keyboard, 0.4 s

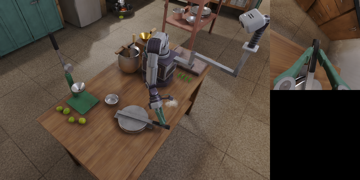R 157 843 528, 32 71 -63, -36 -53 -77, 12. Camera 924, 0 74 67, 100 0 0

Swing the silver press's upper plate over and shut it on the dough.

> f3
